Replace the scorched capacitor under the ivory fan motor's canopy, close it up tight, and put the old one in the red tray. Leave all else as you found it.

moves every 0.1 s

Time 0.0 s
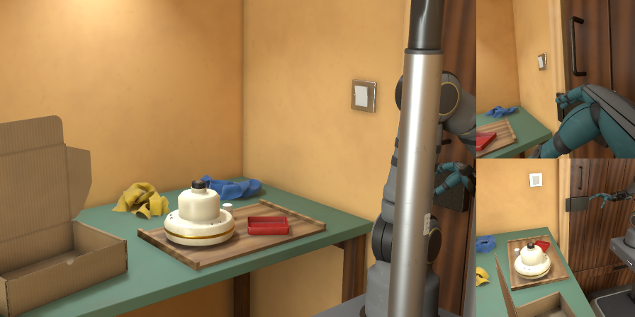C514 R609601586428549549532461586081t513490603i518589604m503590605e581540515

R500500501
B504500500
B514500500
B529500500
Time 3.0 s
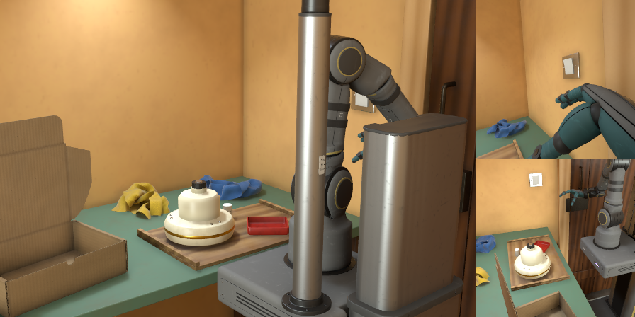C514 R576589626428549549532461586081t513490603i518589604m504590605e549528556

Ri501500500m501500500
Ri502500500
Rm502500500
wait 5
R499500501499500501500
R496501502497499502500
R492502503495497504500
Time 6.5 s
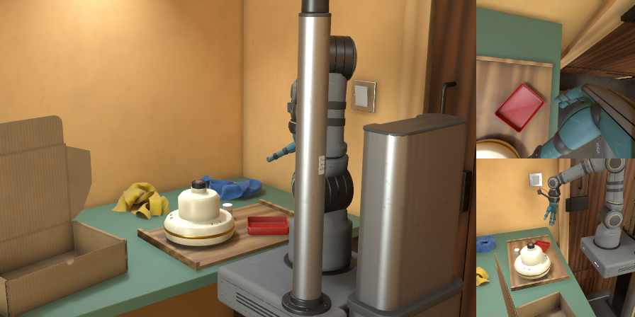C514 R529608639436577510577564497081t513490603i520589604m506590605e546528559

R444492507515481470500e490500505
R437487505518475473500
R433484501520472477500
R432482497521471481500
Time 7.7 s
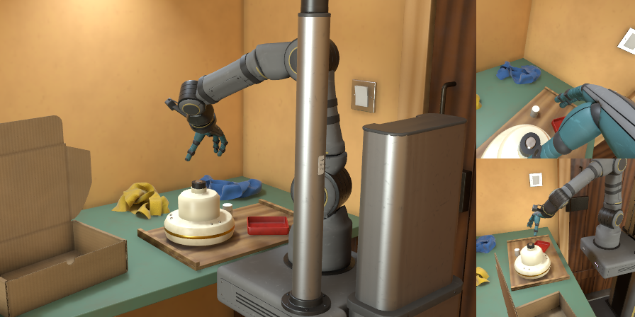C514 R479595635471591530572500569081t513490603i520589604m506590605e537529560

R500500501
R501500501500500500500
hold
Rt500501500i500496501m500498500
R500501501499502500500t500507501i500490501m500493500
R499502501498506499500t500512501i500486501m500488500
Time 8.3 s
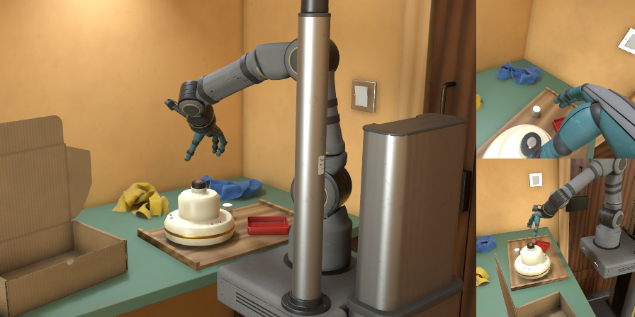C514 R479596635471591530572500569081t513491604i520586605m506588605e537529560

R499504502495511499500t500515501i500488500m500488500
R498506502493516499500t500512500i500496500m500488500
R498508503492519499500t500505500i500496500m500495500
R498509503492520498500i500501500m500499500
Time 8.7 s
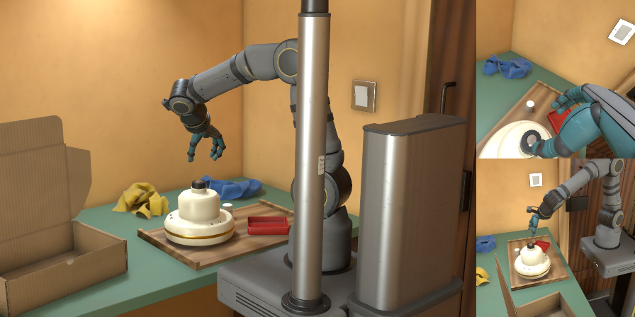C514 R478597635477593528583504556054t513507605i520573606m506573605e530530563

R498509503492521498500t500508500i500496500m500498500
R498508503492521498500t500501500i501500500m500499500
R498508503491521498500t500505500i500498500m500497500
R498508503491520498500t500498500m500499500
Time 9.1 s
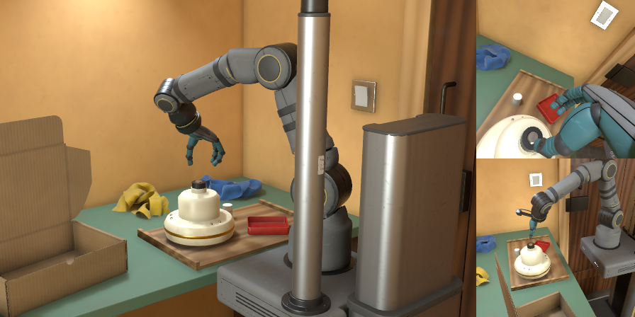C514 R478600636485596525593506536049t513510605i520572606m506572605e521533569

R498509503491520498500m500499500
R498509503492520498500
R498509503492520499500
R499508503492520499500
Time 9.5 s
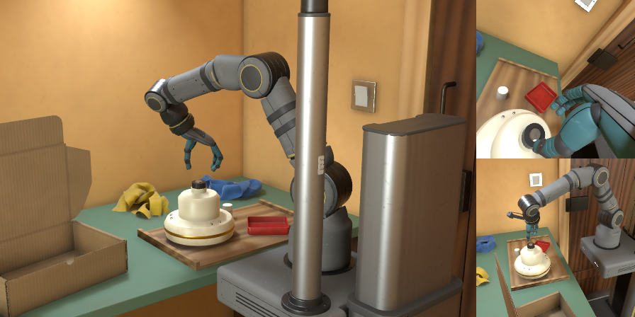C514 R477604637493598516600506508050t513509605i520571606m505571605e513539575

R499508503492521499500
R498508503491521498500
R498509504491520498500
R499508504492520498500
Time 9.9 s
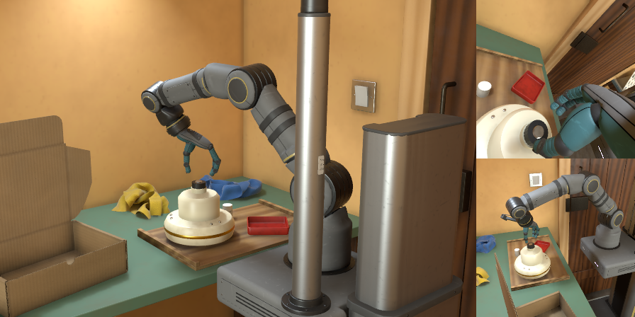C514 R477607637498600507598503482050t513509605i520571606m505571605e507546582

R500507503493517499500
R500505502495514499500
R500504501496508500500
hold
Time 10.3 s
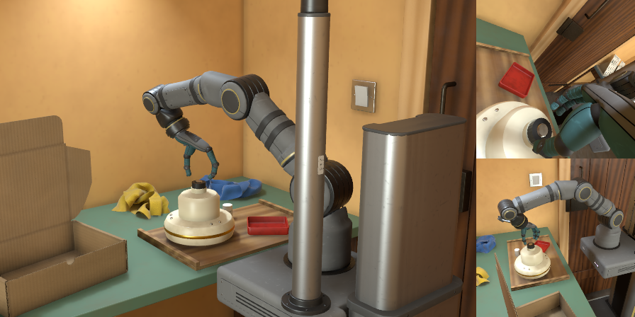C514 R476609638500600501594500465050t513509605i520571606m505571605e504552588

hold
R500499501500500500500
hold
hold
